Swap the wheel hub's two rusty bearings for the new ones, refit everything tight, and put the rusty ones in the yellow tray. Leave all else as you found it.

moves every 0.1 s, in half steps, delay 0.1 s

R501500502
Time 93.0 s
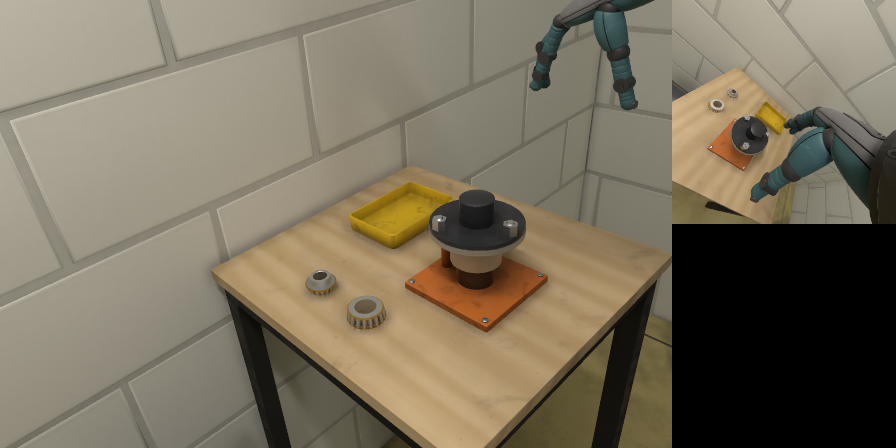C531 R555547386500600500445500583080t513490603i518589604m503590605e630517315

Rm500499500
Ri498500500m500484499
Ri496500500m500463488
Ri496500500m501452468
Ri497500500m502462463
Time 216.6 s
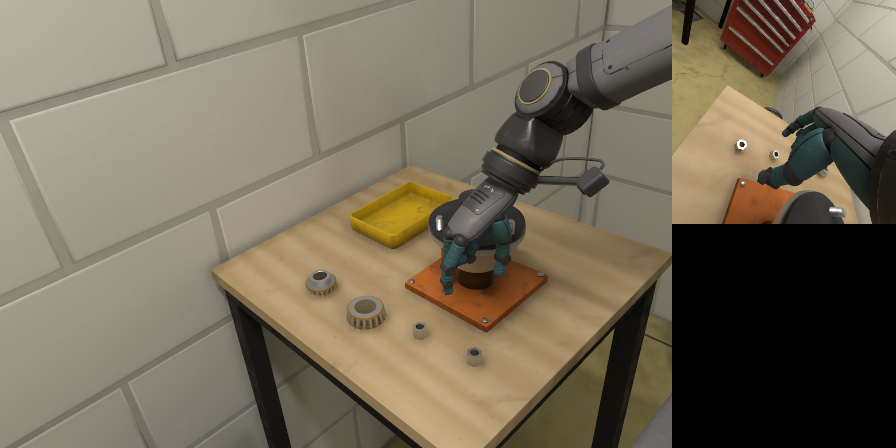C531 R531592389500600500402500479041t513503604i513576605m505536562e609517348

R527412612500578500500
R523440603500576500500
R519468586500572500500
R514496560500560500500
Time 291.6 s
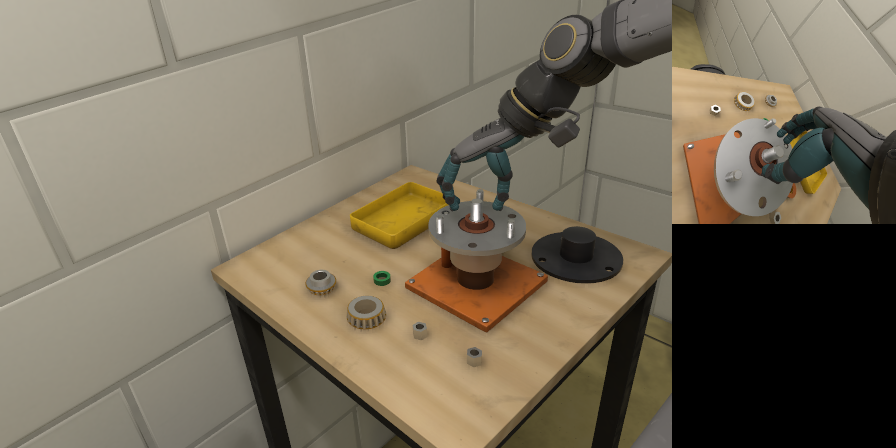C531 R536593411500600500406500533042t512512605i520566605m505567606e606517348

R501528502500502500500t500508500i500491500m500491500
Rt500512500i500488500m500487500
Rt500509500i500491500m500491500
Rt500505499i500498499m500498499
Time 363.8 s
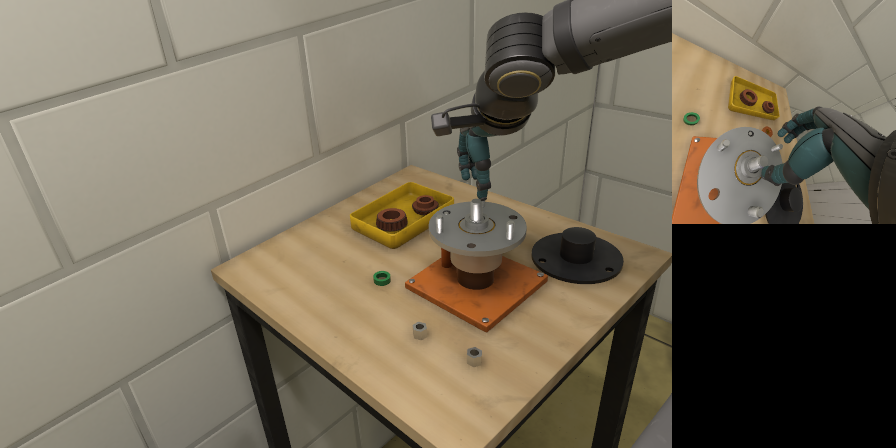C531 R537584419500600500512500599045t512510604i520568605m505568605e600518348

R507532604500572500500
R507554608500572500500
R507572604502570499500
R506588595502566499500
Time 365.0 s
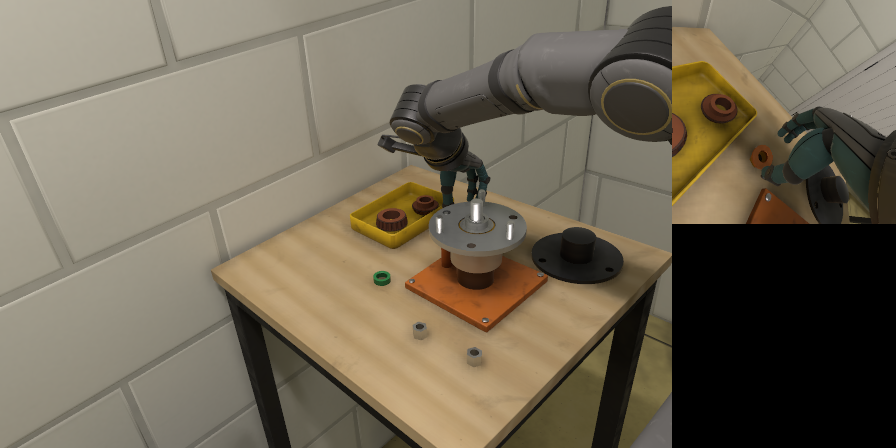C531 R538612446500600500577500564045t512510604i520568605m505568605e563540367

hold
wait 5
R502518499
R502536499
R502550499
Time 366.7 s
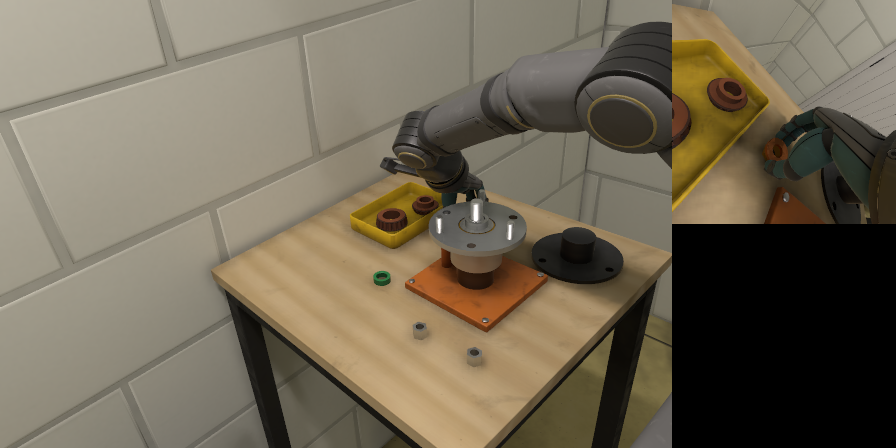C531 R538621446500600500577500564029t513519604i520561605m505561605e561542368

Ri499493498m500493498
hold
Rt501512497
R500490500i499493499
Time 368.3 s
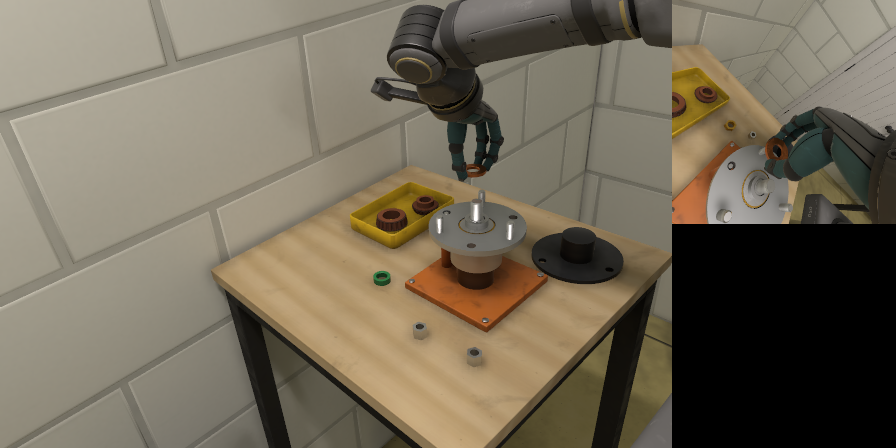C531 R536582415500600500576500565029t513519604i520560605m505560605e580523350

R498530458
R499532481
R500522493
hold
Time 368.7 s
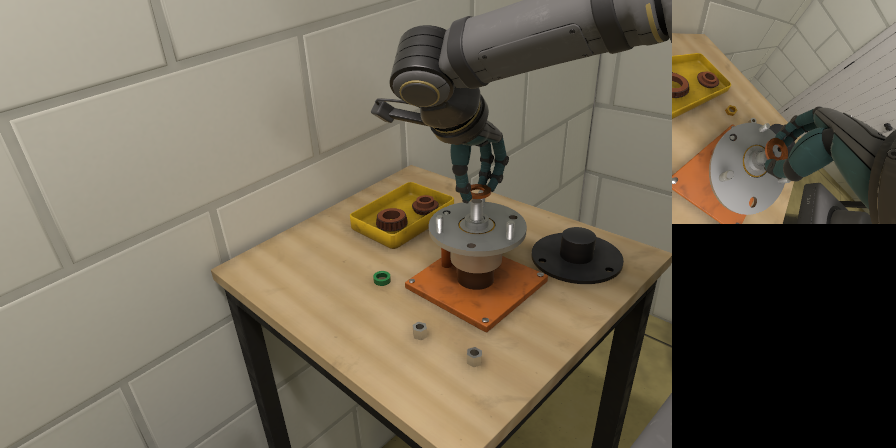C531 R536587411500600500576500565029t513519604i520560605m505560605e581523349

hold
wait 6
R501502502
R499506503
R499510503
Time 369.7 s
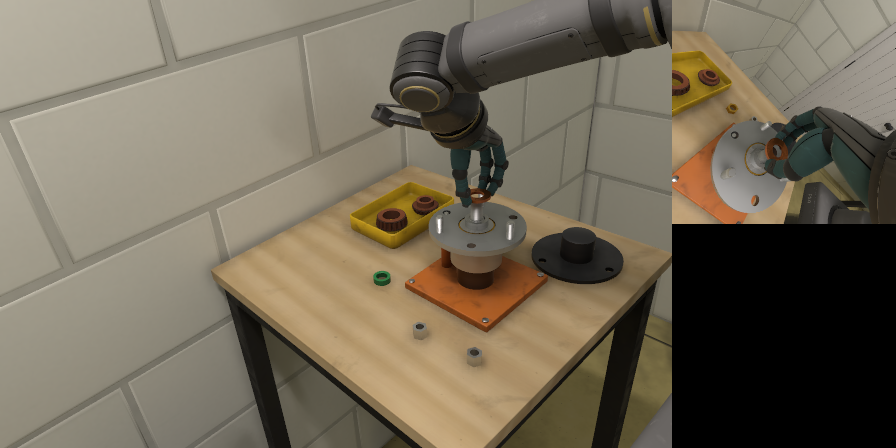C531 R536588411500600500576500565029t513519604i520560605m505560605e581523349

R501512502
R501514502
R501514502
R500514500
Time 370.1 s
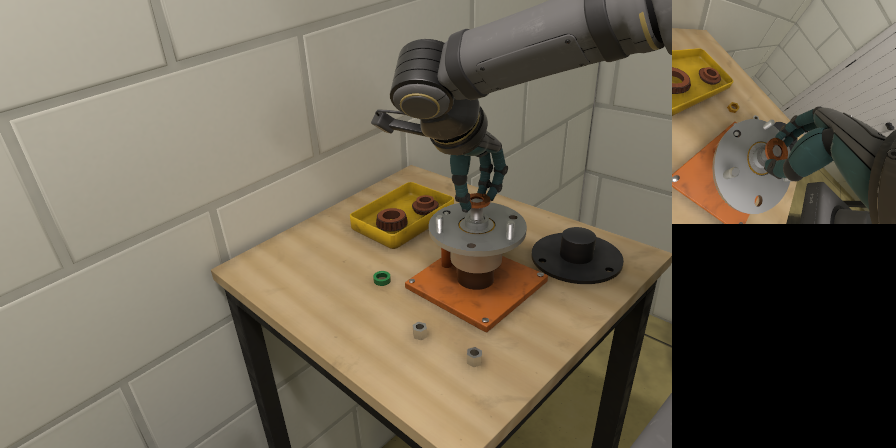C531 R536590411500600500576500565029t513519604i520560605m505560605e580523349

R500512500
R501512502
R501512502
R501514502
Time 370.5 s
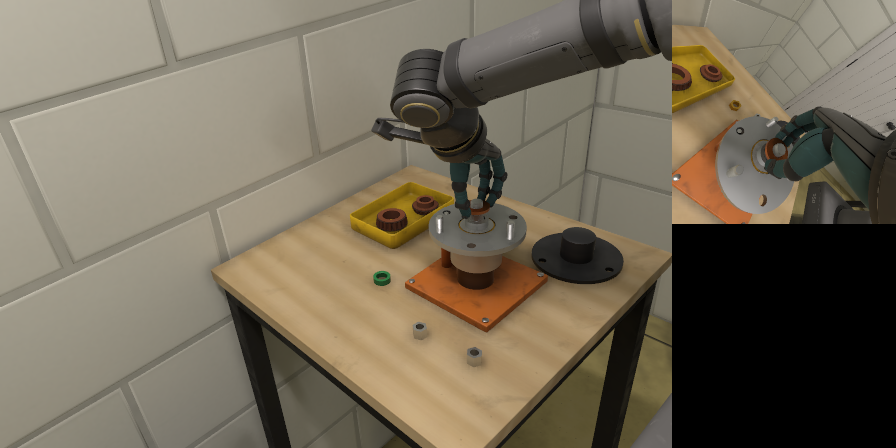C531 R536592411500600500576500565029t513519604i520560605m505560605e580523349

R501514502
R501514502
R501514502
R501510502
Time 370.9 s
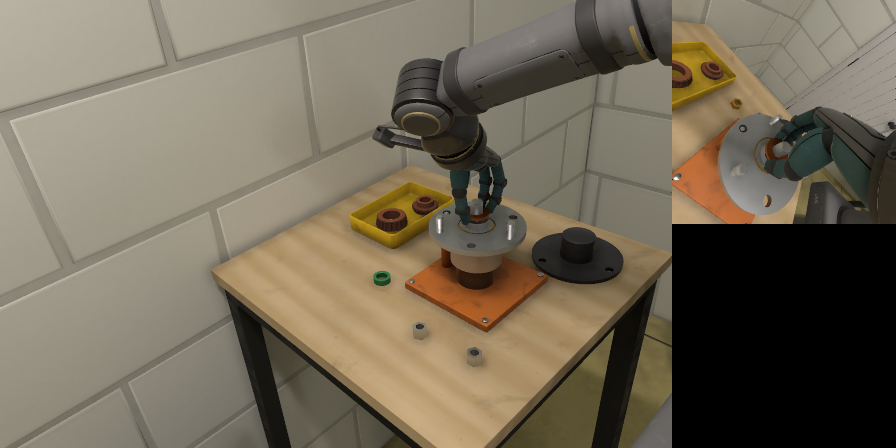C531 R536594411500600500576500565029t513519604i520560605m505560605e579524349

R501506502
hold
hold
hold
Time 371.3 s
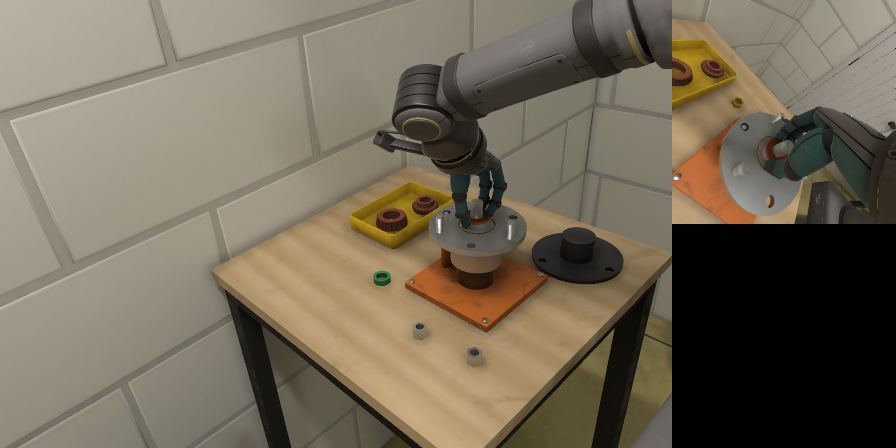C531 R536595411500600500576500565029t513519604i520560605m505560605e579524349

Rt500506499i500497499m500497499
Rt500499500i500499500m500499500
Ri500501500m500501500
Rt500499500i500502500m500502500
Rt500499500i500503500m500503500
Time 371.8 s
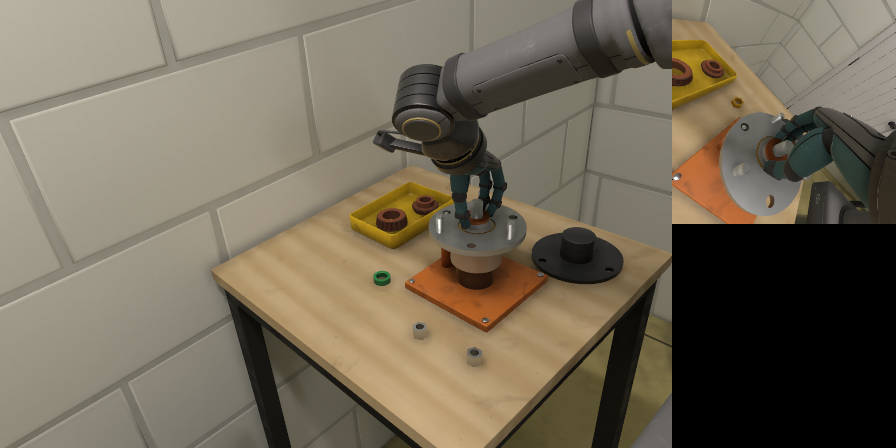C531 R536595411500600500576500565033t513517604i520562605m505562605e579524349

Rt500498500i500503500m500503500
Rt500495500i500505500m500505500
Rt500495500
hold
hold
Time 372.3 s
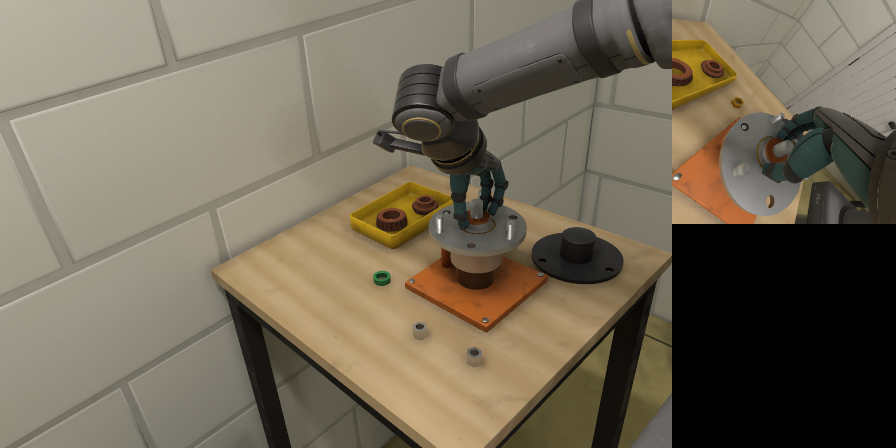C531 R536595411500600500576500565042t513512604i520567605m505567605e579524349

R501482502
R501458502t500503500i500499500m500499500
R503442501500484500500
R507440500500464500500t501508500i500497500m500497500
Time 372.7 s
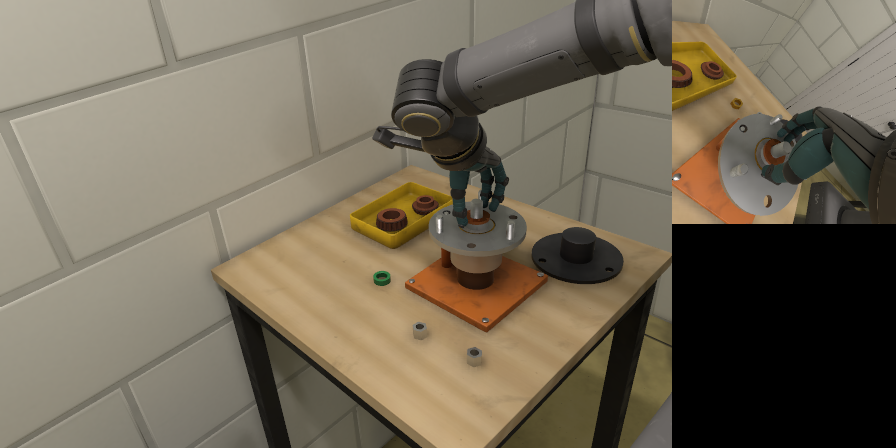C531 R536591411500600500576500566042t513512604i520567605m505567605e581523349

R510452501500442500500t500502500i500497500m500497500
R515466504500430500500t500504500m500498500
R516480509500422500500t500498500m500499500
R519490514500420500500
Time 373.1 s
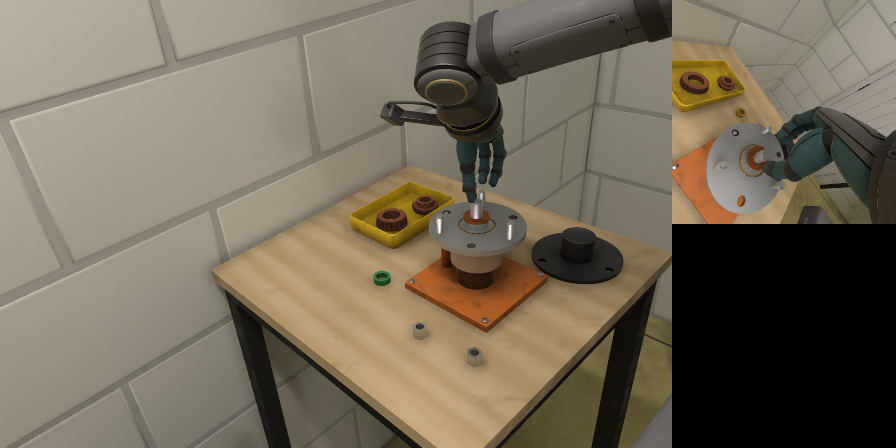C531 R537584411500600500551500586034t513517604i520564605m505564605e594519348

R518498519500420500500
R517502525500420500500t500499500
R513508530500420500500
R513512534500420500500
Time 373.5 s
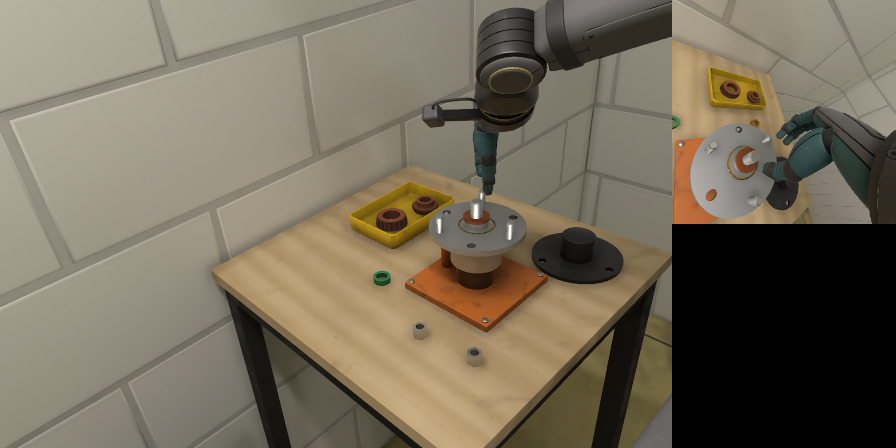C531 R540583414500600500507500600036t513515604i520564605m505564605e607517348

R511516538500420500500e548504511
R509520542499420503500
R506524544498420501500
R505526547498422501500
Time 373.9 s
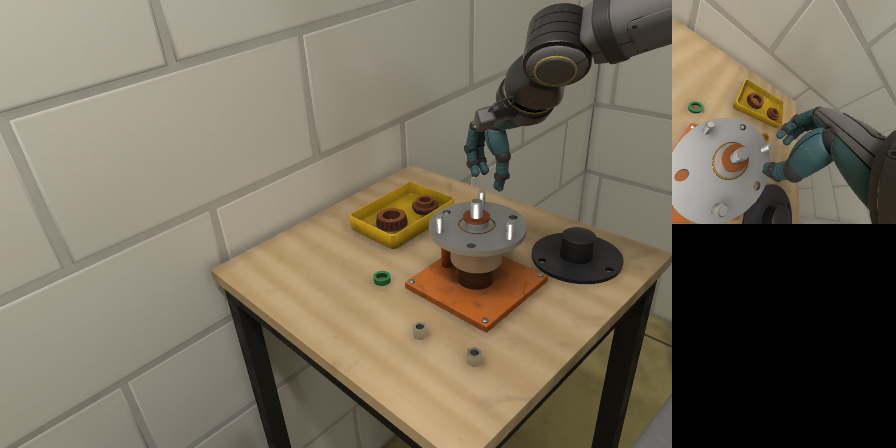C531 R542587421500600499456501590036t513515604i520564605m505564605e613518350

R503528548503424501500e496506541
R502524549504428502500e506512559
R500528550503428501500e533526593
R497536553502426499500
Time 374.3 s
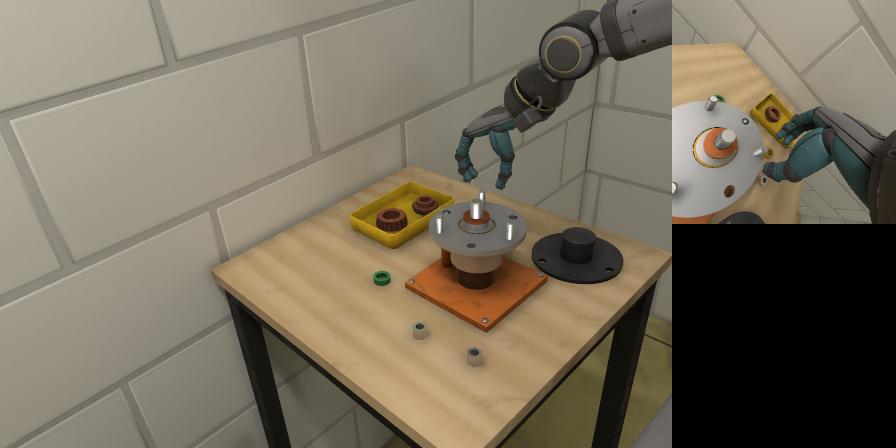C531 R542591428499600500423499564036t513515604i520564605m505564605e615520359

R495548554499424498500
R493556555499422498500
R491558554500420500500
R490560553501420502500
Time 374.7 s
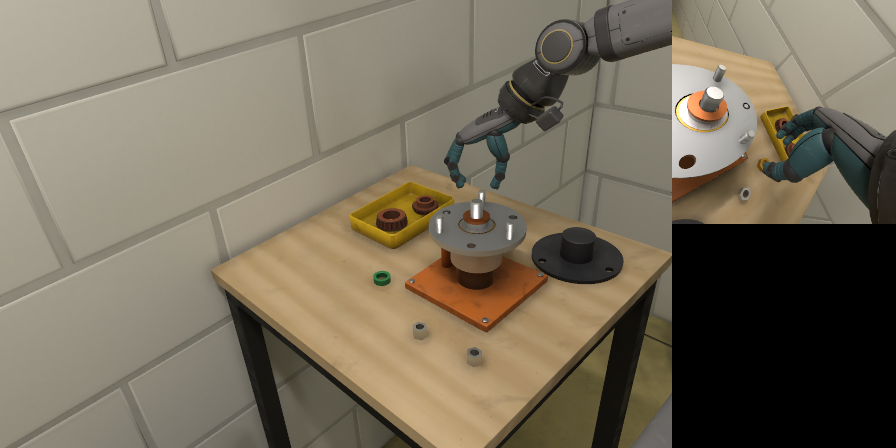C531 R541599437500600499403500524036t513515604i520564605m505564605e624533383

R487562549501422502500
R487564542500424500500
R491560533502434499500e456588568
R492550520502446499500e457562543
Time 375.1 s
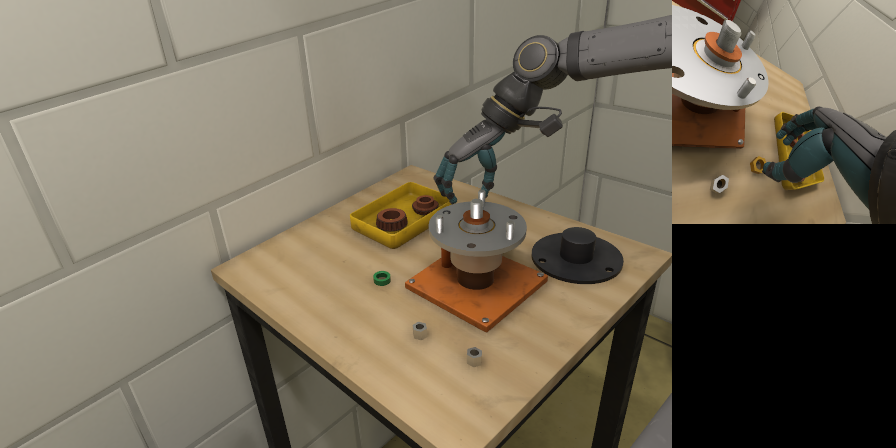C531 R539608444500600499401500485036t513515604i520564605m505564605e620552400

R495534511500464500500e466536525
R498518504500480500500
hold
hold
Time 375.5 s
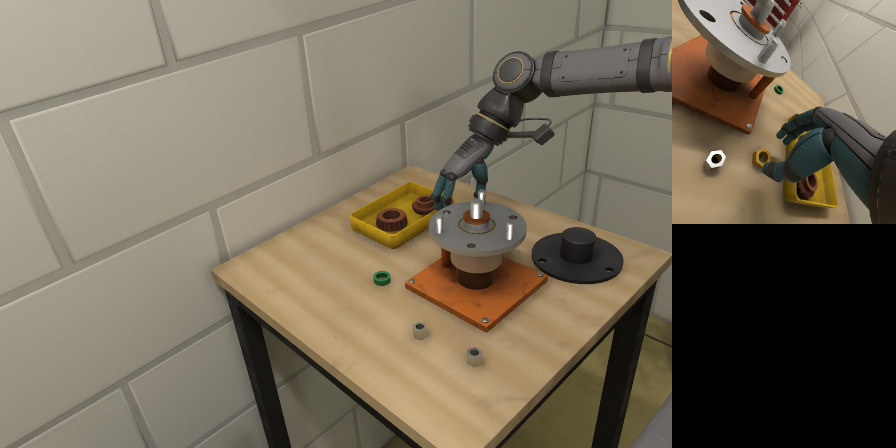C531 R538614446500600499406500465036t513515604i520564605m505564605e616557403

R500498500
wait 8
R497498499
hold
hold
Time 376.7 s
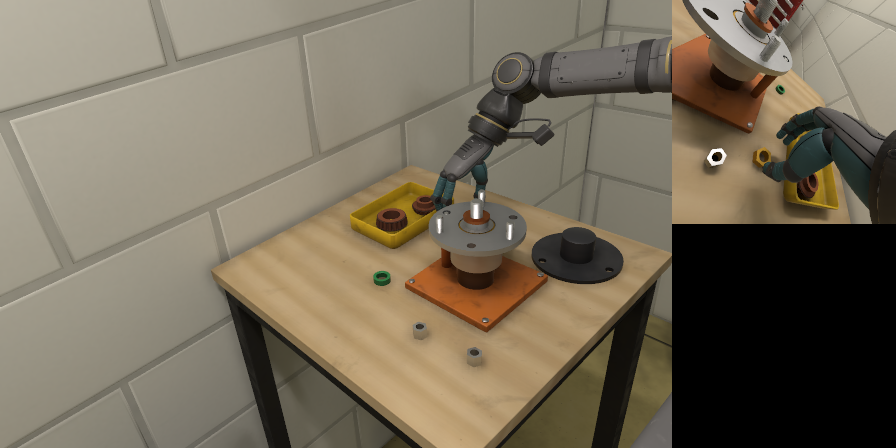C531 R538614446500600500406500465036t513515604i520564605m505564605e616557403

R500500500
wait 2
R500518500
R500534500
R500548500500498500500
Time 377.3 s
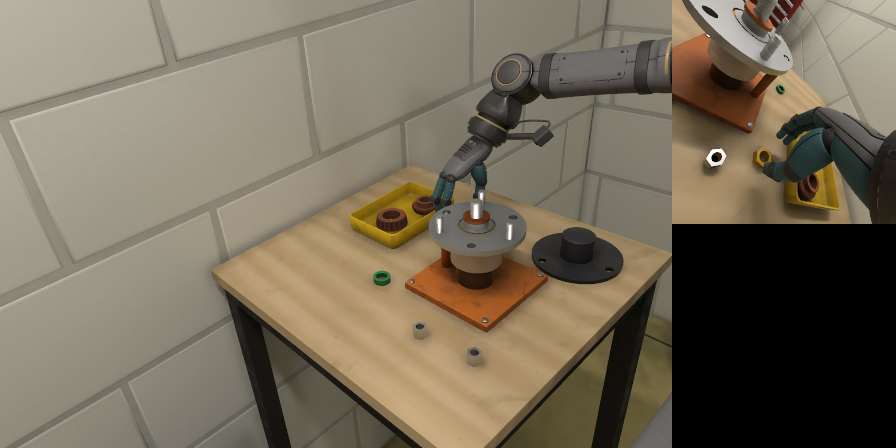C531 R538617446500600500406500465036t513515604i520564605m505564605e616557404

R500548500t500502500i500498500m500498500
R500536500t500508500i500492500m500492500
Rt500512500i500488500m500489500
Rt500511500i500488500m500488500
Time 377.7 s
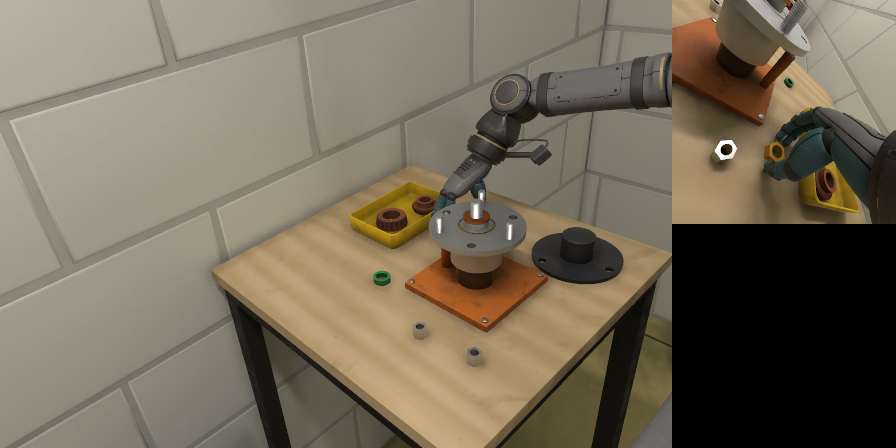C531 R538623446500600500407500464021t513522605i520556605m505556605e616560405

Rt500501500i500499500m500499500
Rt500506498i499499499m500499499
Rt501513496i499497498m500497498
Rt501515496i499494498m500495498
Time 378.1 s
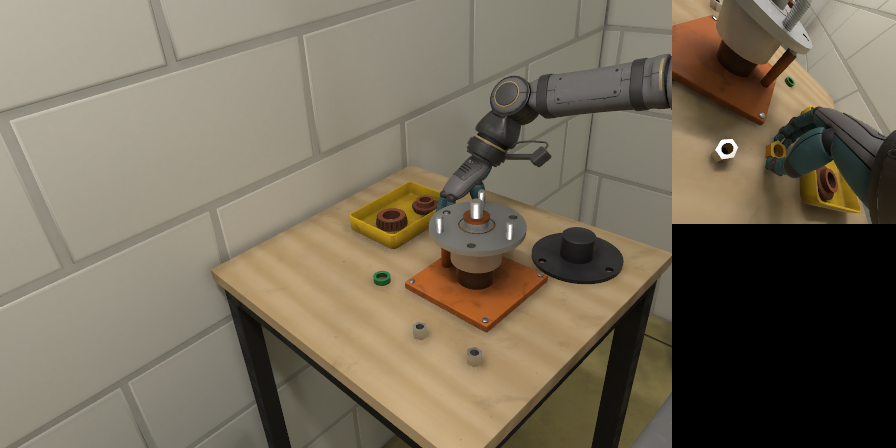C531 R538623446500600500407500464020t513524604i520556605m506556605e616561405

Rt501514496i499492498m500492497
hold
Rm499492497
R500488500
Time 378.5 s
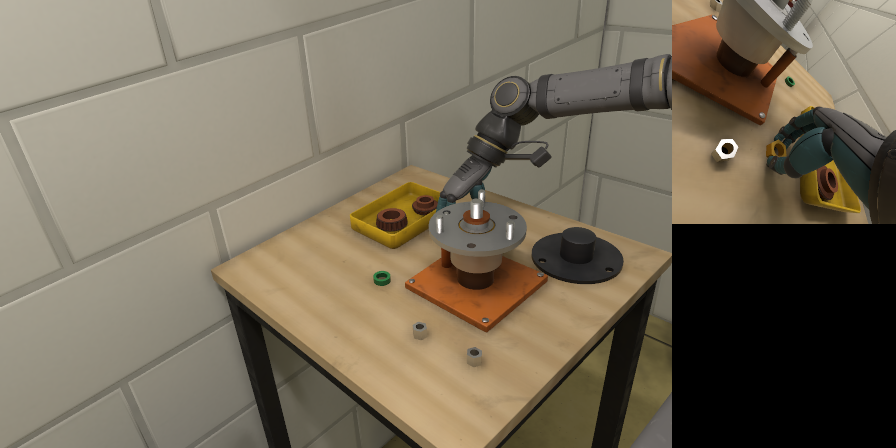C531 R538623446500600500407500464019t513524604i520555605m505556605e616561405

R500470500
R500440493
R499410484t501511497i499493498m500494498
R499384469t501509498i499494499m500495499
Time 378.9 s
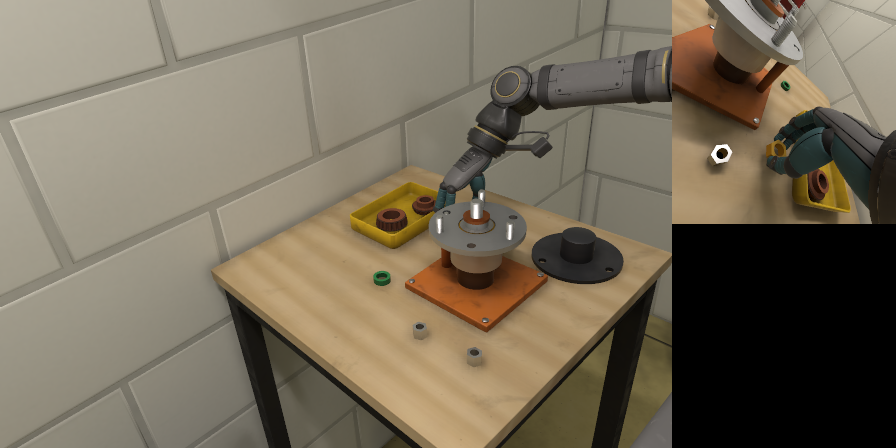C531 R538612445500600500407500464019t513524604i520555605m505555605e617557403

R497370452
R496370433500500500500
R493378413t501511497m500494498
R493394399t502513496i499493498m500494497e524426436
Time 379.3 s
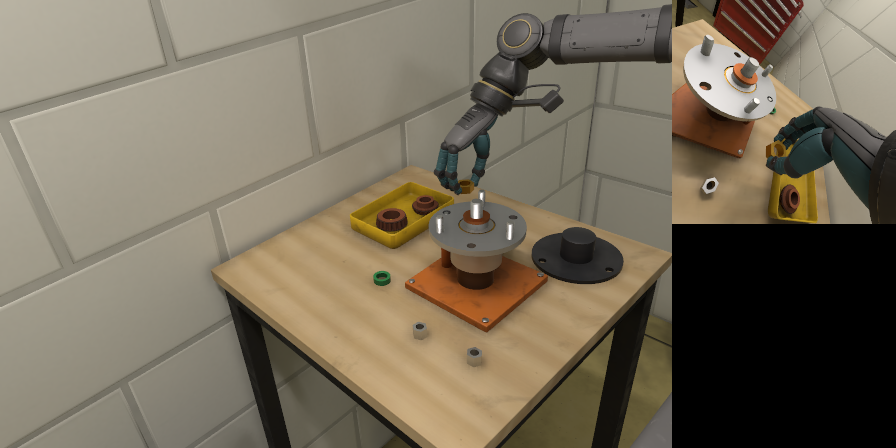C531 R537593435500600500407500464019t513523604i520555606m505555605e620545396

R492414387t502515496m500493497e525430430
R492444387
R494476398
R494504422t501514496
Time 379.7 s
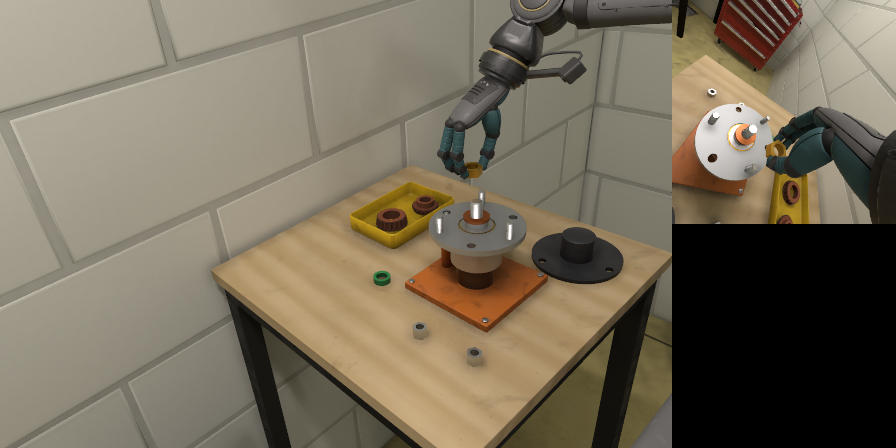C531 R536582417500600501407500464019t513523604i520555606m505555605e624535385

R497524452
R498528475
Rt501510497i500495498m500496498
hold
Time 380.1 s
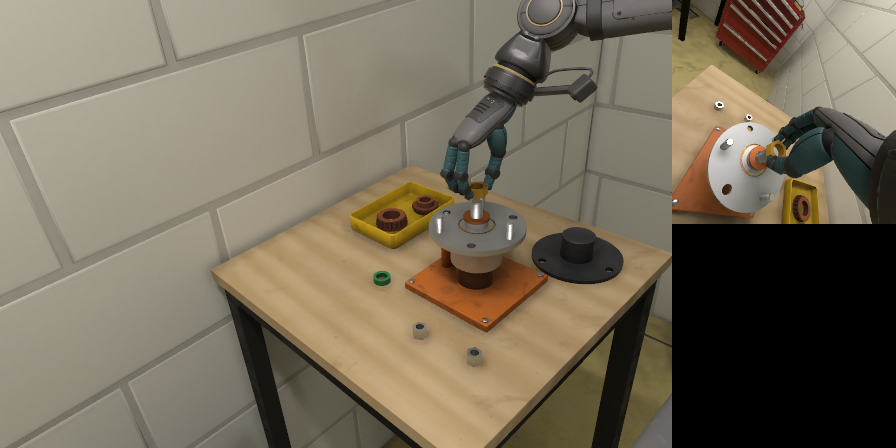C531 R536586410500600500407500464019t513523604i520555605m505555605e626534383

hold
hold
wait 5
R501502502
R502506503
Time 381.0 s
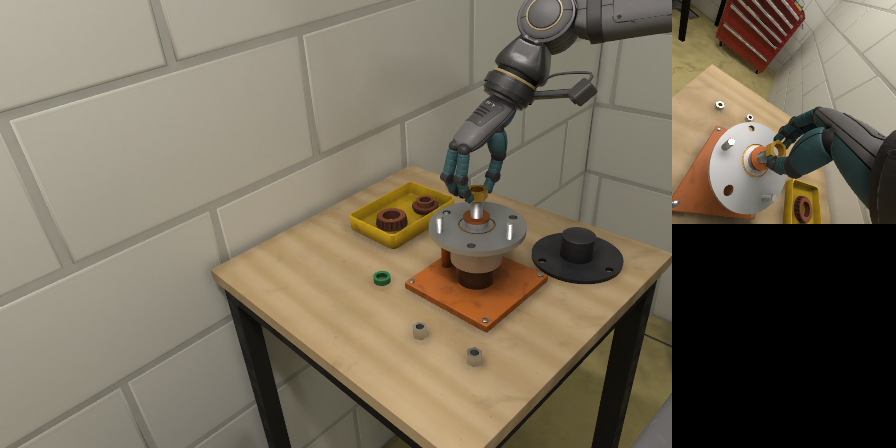C531 R536586411500600500407500464019t513523604i520555605m505555605e626534383

R501510504
R499514503
R498514501
R500514500
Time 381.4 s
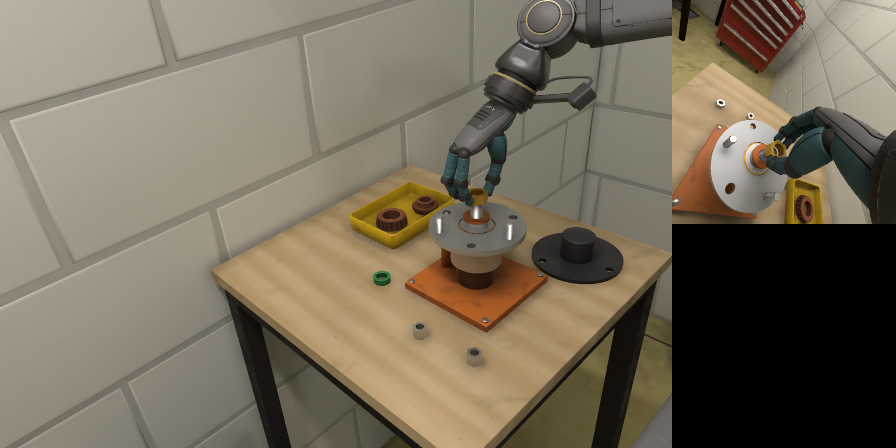C531 R536588411500600500407500464019t513523604i520555605m505555605e626534383

R501514502
R501514502
R500514500
R500514500
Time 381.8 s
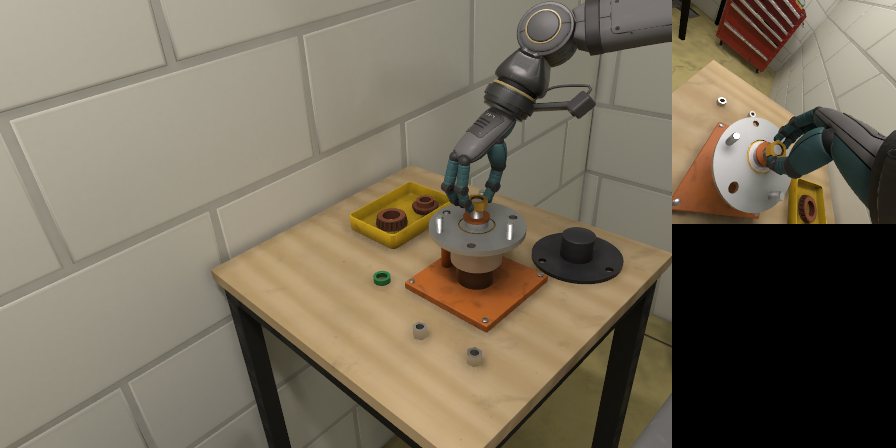C531 R536590411500600500407500464019t513523604i521555605m505555605e626535384

R500510500
hold
Ri499494499m500495499
Rt501509498
hold
Rt501510497
R501502502500508500500t502514496i498492498m499493497
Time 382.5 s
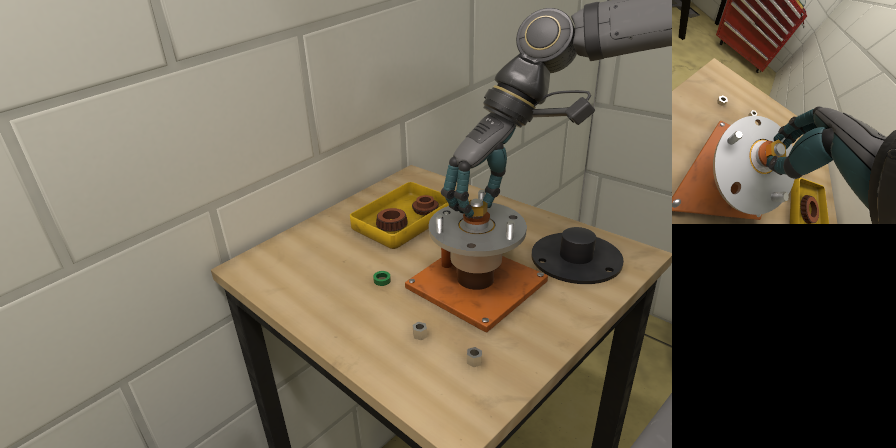C531 R536592411500600500407500464019t513523604i520555605m506556605e626535384

R500500500500546500500t502519494i498490497m499491496
R500500500500590500500m499490496
R502498499500622500500t502516495m500493497
R501500497500630500500t503514496i499491497m500495498
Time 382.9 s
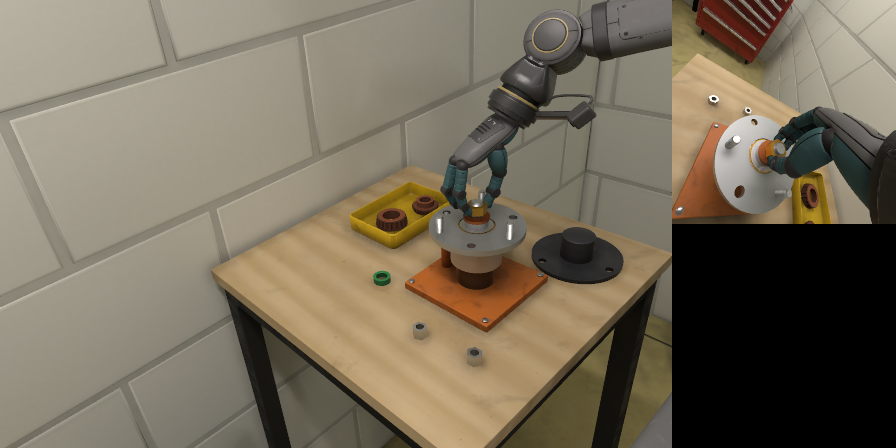C531 R536591411500600500400500503017t512524604i520555605m505553604e626527371

R501502497500618500500t504516495m500494498
R501504497500602500500t504518494i498489496m500493497
R499504498498588501500t505519494
R499504498498580501500
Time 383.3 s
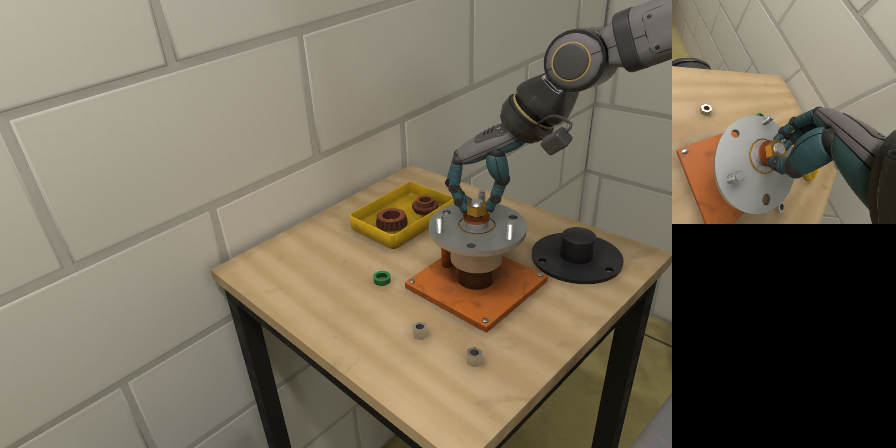C531 R536592411500600501417500556017t511525604i521555605m505553604e616518351

R498502497500582500500
R498502497499588498500
R498502497499604498500
R496502498500614500500
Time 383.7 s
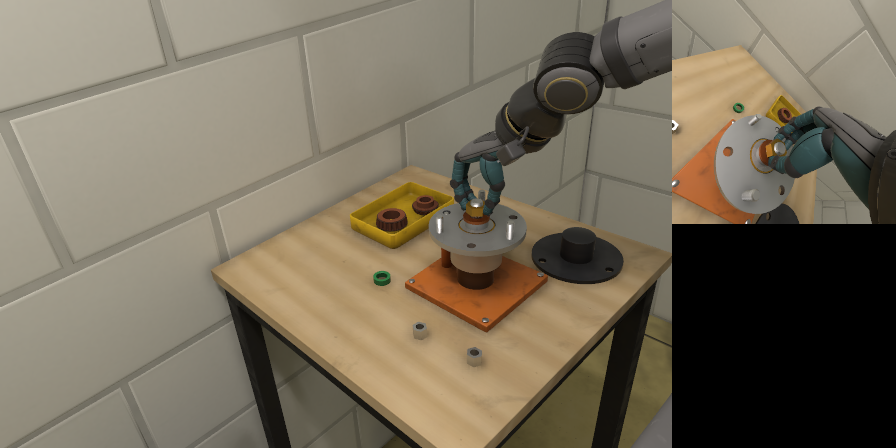C531 R536592411500600500453500588016t511525604i520555605m505554604e610517346

R496502498503588501500
R496502498503550501500t504513496i498491497m500494498
R497502499t502505499i499497500m500498500
R497502499500496500500t500499500i500501500m500501500
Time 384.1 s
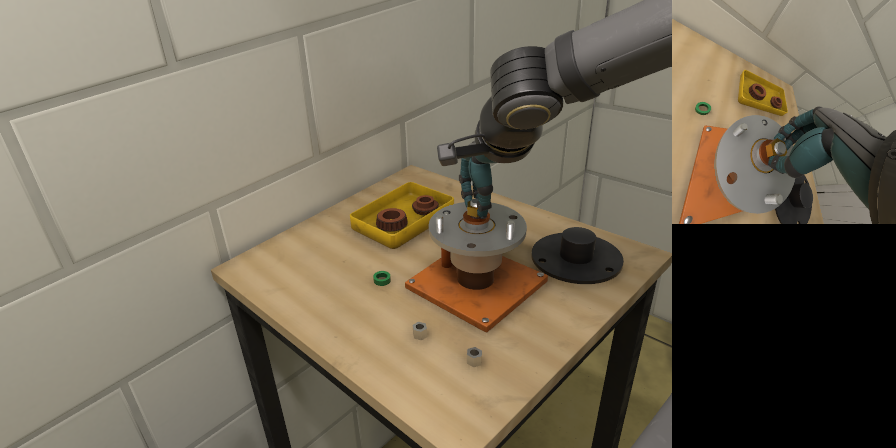C531 R536592410500600500498500600017t511525604i520556605m504554604e603517347

R498502501499454498500t500499500i500501500m500502500
R498500501499412498500t500498500i500502500m500502500
R500496500500388500500t500498500i500502500m500502500e565500500
R501496502501390502500t501493500i500505500m500506500
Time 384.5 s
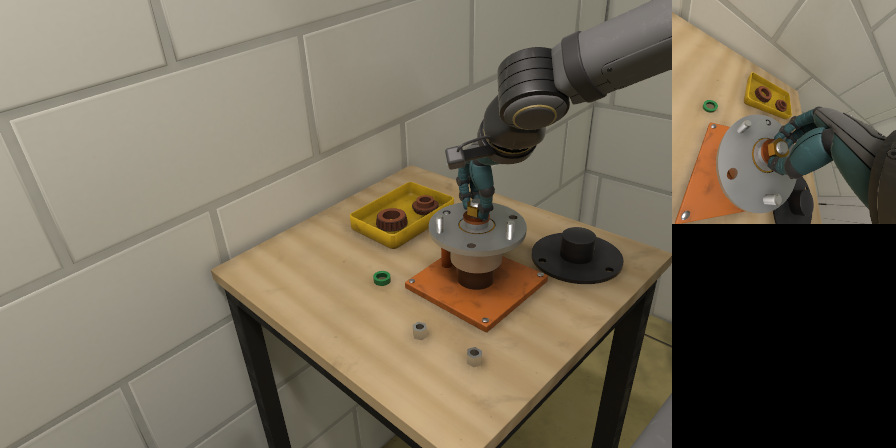C531 R536592410501600499461501592022t511523604i520559605m504557605e609517346

R499496503501400502500i500506499m501507500
R501498504501408502500m501507500
R501496504501406502500t501497500i500501500m501503500e534512552
R501496504501400502500m501500501e538518575
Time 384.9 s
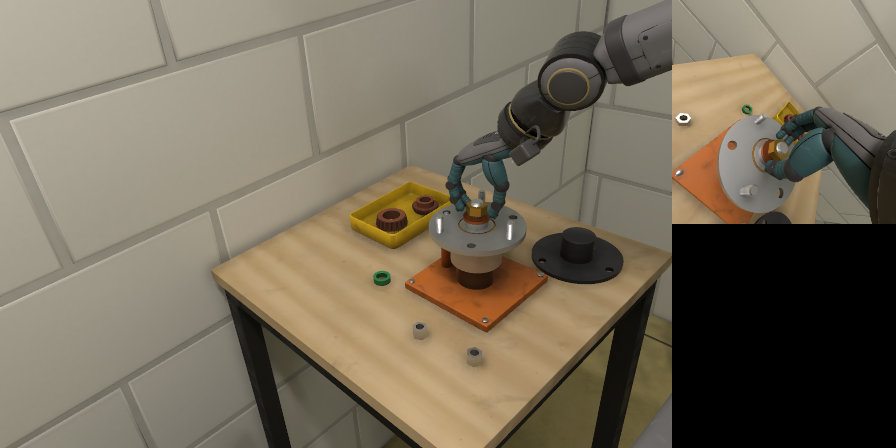C531 R536592410500600500419500558034t512517604i520564605m505564605e616518351

R499496503500386500500e545534607
R499500503500372500500
R499504503500362500500m500499500
R499506503500358500500
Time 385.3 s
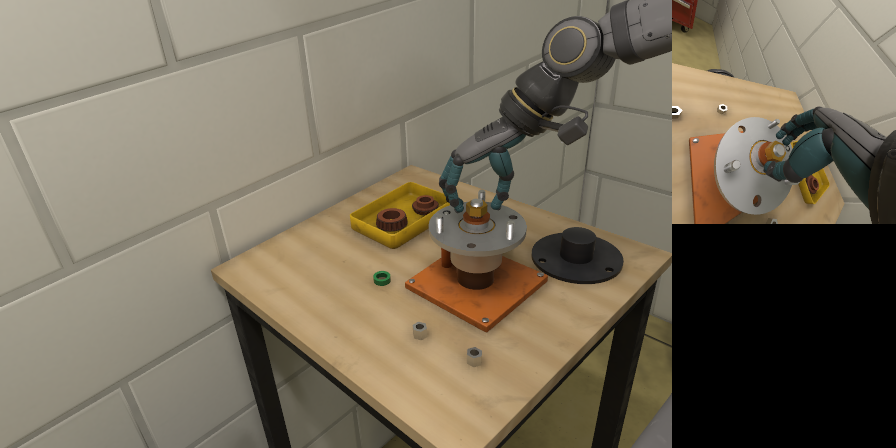C531 R536591410499600500400499492034t512516604i520563605m506563606e623526371

R499506503500356500500
R498504501502354499500
R498504501502354499500
R497502499502354499500
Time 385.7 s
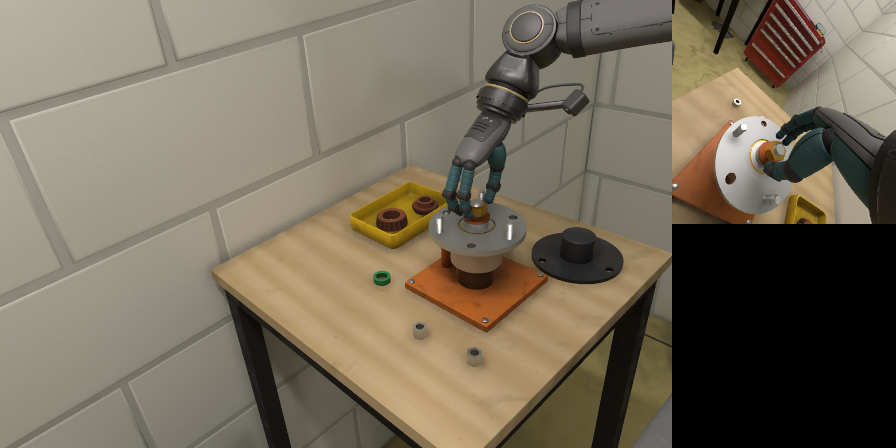C531 R536592411499600500439500421034t512516604i520563605m506563605e617541393

R499500498501356497500
R499498498501360497500t500501500i500498500m500497500e381548527
R499498498499398498500t500507500i500492500m500492500
R499496498500442500500t500511500i500488500m500488500
